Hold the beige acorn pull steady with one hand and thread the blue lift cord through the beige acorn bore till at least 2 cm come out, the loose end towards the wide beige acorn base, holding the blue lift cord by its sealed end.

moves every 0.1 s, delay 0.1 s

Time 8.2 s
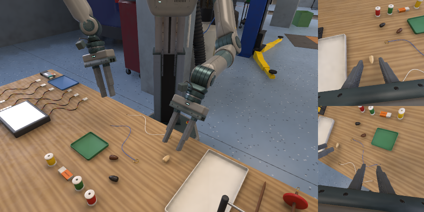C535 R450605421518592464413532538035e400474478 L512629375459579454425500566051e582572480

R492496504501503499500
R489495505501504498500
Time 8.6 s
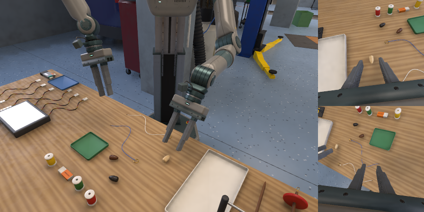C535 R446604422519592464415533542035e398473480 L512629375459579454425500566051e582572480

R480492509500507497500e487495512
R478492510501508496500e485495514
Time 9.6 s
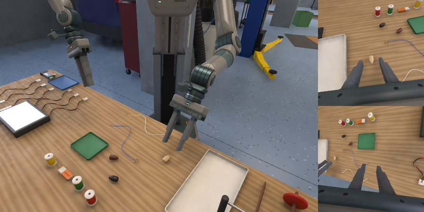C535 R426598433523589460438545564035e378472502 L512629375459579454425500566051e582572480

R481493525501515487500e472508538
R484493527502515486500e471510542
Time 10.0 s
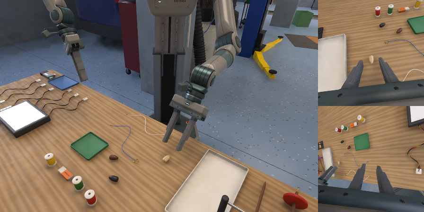C535 R420596440530585457456552574035e367475516 L512629375459579454425500566051e582572480

R497496529501516483500
R502496528501516481500
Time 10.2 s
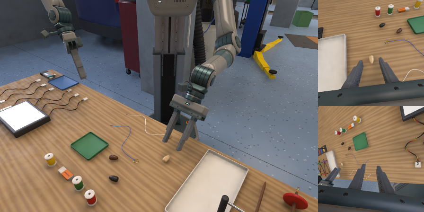C535 R419596445533583455468555577035e363479525 L512629375459579454425500566051e582572480

R506496527501516480500
R510496525501516479500
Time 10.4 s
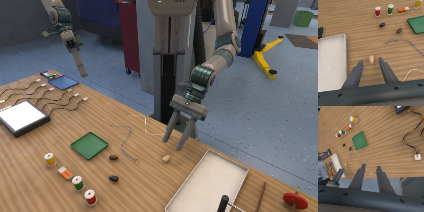C535 R420595449538579452481557580035e359484533 L512629375459579454425500566051e582572480

R512496523502517478500
R512497520503518477500
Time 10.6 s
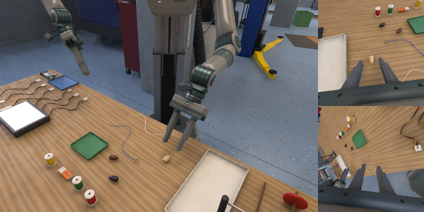C535 R421595453543575449495558581035e356490542 L512629375459579454425500566051e582572480

R510498516505520477500e491543544
R506501510508521478500e493546540
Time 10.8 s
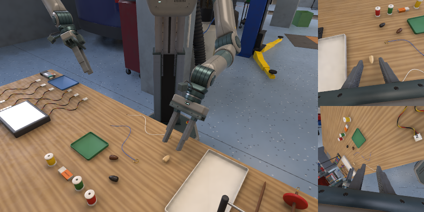C535 R423595455546570446512556582035e354497549 L512629375459579454425500566051e582572480

R500504506511521480500e497545533
R495508503514518483500e500540525
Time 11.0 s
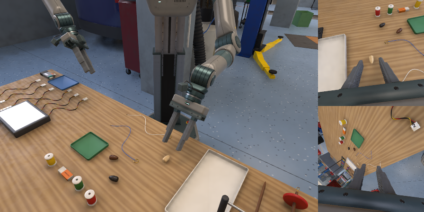C535 R423595456548568444528549583035e353505555 L512629375459579454425500566051e582572480

R492510501515515487500e501535517
R492513501515511490500e502536513
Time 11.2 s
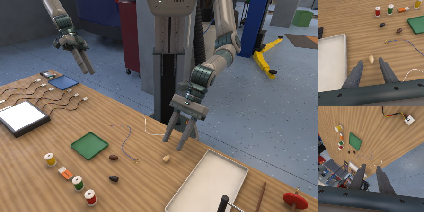C535 R421597456548568445539540583035e353510558 L512629375459579454425500566051e582572480

R492515499513508492500e504539508
R493520497511506495500e506545505
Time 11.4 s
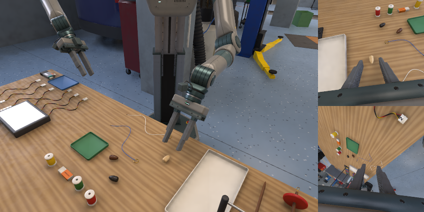C535 R420600456549570448545531584035e353515560 L512629375459579454425500566051e582572480

R493523495509503497500e508546500
R495527492508501500500e510548494
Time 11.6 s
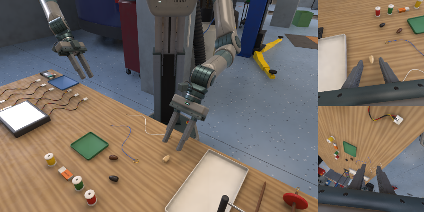C535 R418603455549572450548525584035e354521560 L512629375459579454425500566051e582572480

R498530490506500502500e511546490
R501532487505499504500e513546485
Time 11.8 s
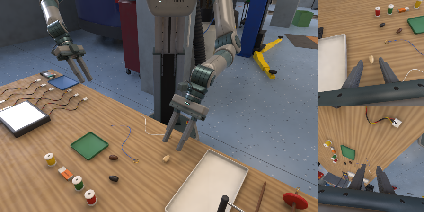C535 R418608453549574453548522585035e356528559 L512629375459579454425500566051e582572480

R505533486505498505500e515544480 L501499501
R508532484505496505500e516542475
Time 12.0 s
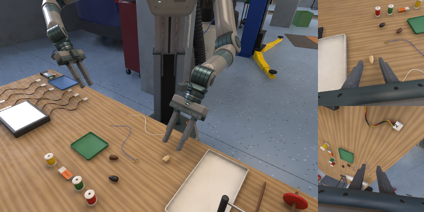C535 R418614451548576456547521586035e358535557 L512629375459579454425500566051e582572480

R511531482505495506500e518540471
R514529481505495506500e519536467
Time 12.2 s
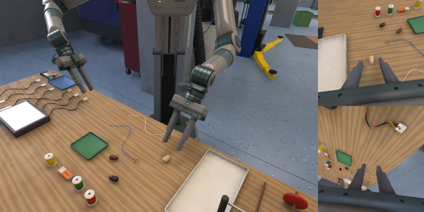C535 R419619448547578459544519588035e360542553 L512629375459579454425500566051e582572480

R516526479504494507500e520533464
R518523478504494507500e521529462
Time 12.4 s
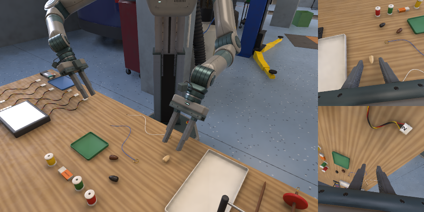C535 R422624445546581463540518590035e363547547 L512629375459579454425500566051e582572480

R519520477504493508500e522526460
R521517476504493509500e523522457
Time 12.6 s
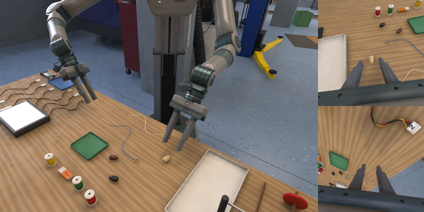C535 R424627441544583466536518591035e366551542 L512629375459579454425500566051e582572480

R522514476504493509500e524519456
R523511476504493509500e525516455
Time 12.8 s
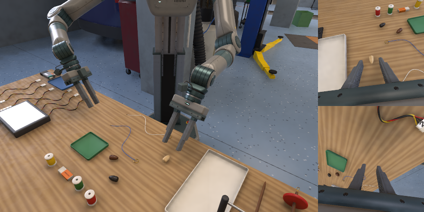C535 R428630437541586470532517593035e370554535 L512629375459579454425500566051e582572480

R523508477505492510500e526513454
R524505478505492510500e527511454
